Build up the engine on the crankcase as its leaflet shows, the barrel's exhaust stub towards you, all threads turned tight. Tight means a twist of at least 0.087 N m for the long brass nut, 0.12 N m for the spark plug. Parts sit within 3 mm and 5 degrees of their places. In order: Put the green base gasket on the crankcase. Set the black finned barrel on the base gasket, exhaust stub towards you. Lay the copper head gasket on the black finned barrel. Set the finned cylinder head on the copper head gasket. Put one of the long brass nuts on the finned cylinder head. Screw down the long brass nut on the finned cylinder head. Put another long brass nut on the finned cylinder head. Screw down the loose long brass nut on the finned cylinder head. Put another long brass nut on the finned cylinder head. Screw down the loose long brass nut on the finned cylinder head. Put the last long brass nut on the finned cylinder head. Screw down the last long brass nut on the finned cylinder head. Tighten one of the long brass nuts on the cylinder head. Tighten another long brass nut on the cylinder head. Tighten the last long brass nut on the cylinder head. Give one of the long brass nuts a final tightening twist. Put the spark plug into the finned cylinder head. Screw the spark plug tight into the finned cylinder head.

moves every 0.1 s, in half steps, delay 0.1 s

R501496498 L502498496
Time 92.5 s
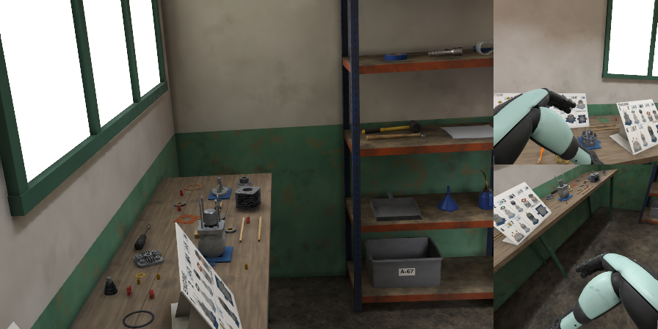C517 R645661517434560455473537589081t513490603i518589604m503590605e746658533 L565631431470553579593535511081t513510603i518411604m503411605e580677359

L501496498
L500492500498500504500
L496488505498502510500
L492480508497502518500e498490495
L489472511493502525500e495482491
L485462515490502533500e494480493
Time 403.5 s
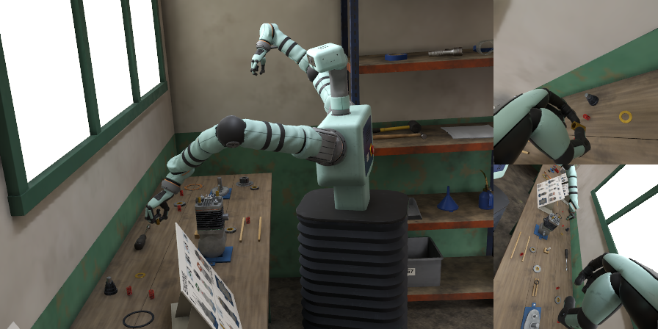C517 R506586876493600505439499420012t514522591i514557592m506536563e571585864 L417675687498600501578501562001t515471590i516453592m506463553e485594657

L564428534499466497500e513450525
L565432536500464496500
L567438537500464496500
L568442535499464497500
L566446535499464497500
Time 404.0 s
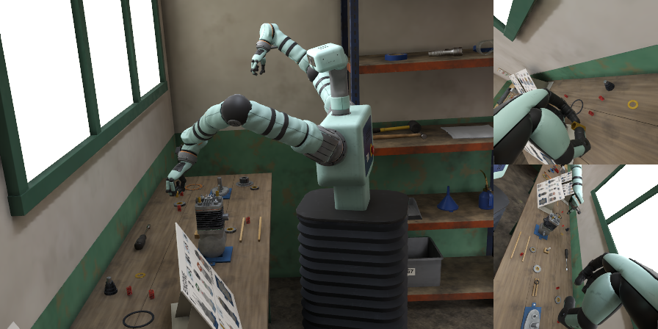C517 R506586876493600505439499420012t514522591i514557592m506536563e571585864 L434656697499600500554500584001t515471590i516453592m506463553e489580663

L565450536501466498500
L564452534501466498500
L562452533500464496500
L560454532500464496500
L556454531499464497500
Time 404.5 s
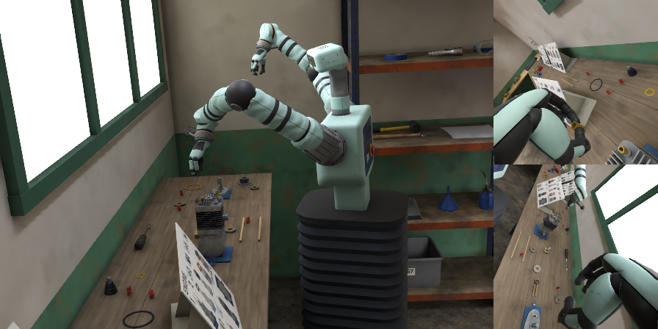C517 R507586876493600505439499420012t514522591i514557592m506536563e571585864 L451642707499600500524500597001t515471590i516453592m506463553e493571670

L552452526501466498500
L542458520501472498500
L529470513501480498500
L517482507501490498500
hold
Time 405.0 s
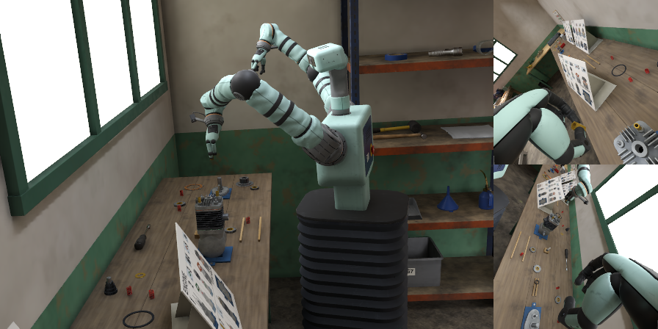C517 R507586876493600505439499421012t514522591i514557592m506536563e571585864 L463631714499600500496500600001t515471590i516453592m506463553e497566676

hold
Lt500497499
hold
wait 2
L502498494
hold
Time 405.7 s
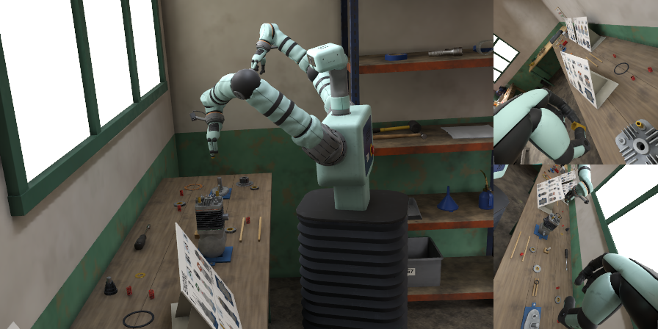C517 R507586876493600505439499420012t514522591i514557592m506536563e571585864 L464631714500600500495500600001t515472590i516453592m506463553e497565676

hold
hold
B499502500
Lm500500501 B497506500
B496509500
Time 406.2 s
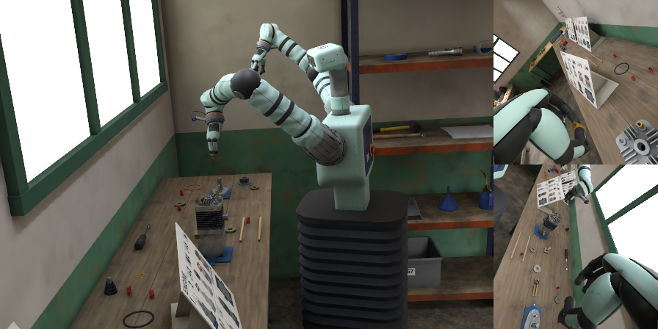C517 R506586876493600505439499421012t514522591i514557592m506536563e571585863 L464631714500600500495500600001t515472590i516453592m506463553e497565676

hold
hold
hold
hold
hold
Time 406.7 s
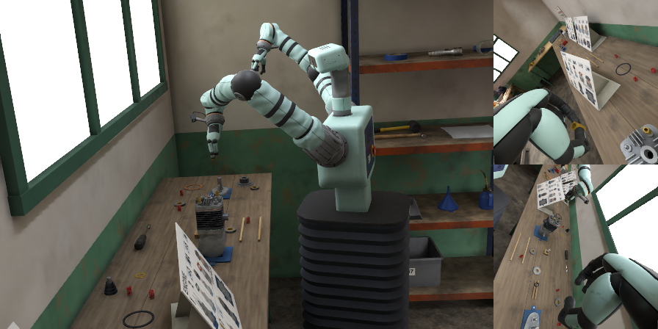C517 R507586872493600505439500420012t514522591i514557592m506536563e571585861 L464631710500600500495500600001t515472590i516453592m506463554e497565673

hold
hold
hold
hold
hold
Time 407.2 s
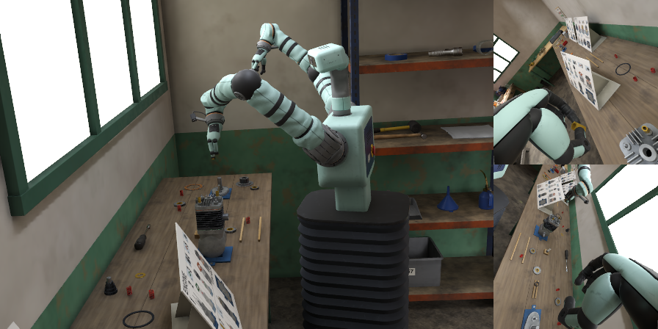C517 R507586873493600505439499420012t514522591i514557592m506536563e571585861 L464631711500600500495500600001t515472590i516453592m506463554e497565673

L502514501
L502534501
L501560498
L502584496
L502594496
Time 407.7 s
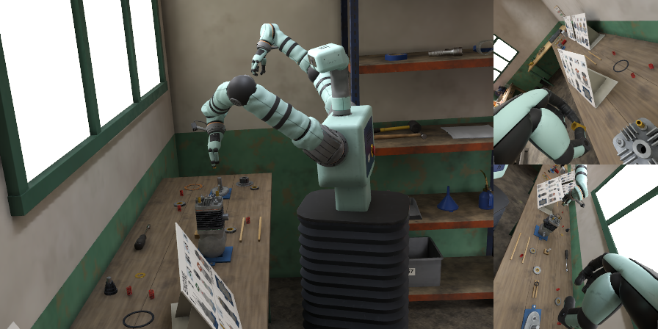C517 R507586874493600505439499421012t514522591i514557592m506536563e571585861 L464641711500600500495500600001t515472590i516453592m506463554e493569673

L502592496
L501568498
L503542499
L503518497
hold
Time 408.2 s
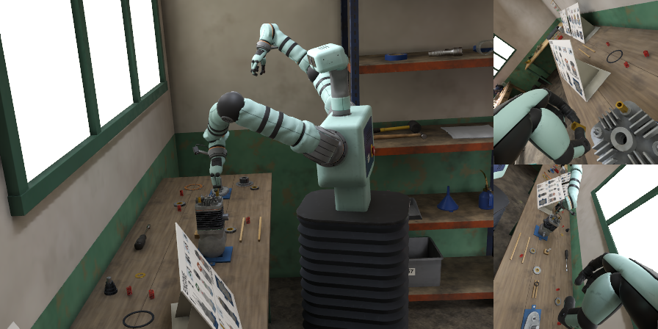C517 R507586873493600505439499421012t514522591i514557592m506536563e571585861 L464661711500600500495500600001t515472590i516453592m506463554e485581675

hold
hold
hold
L501498498
L501498498
L501498498
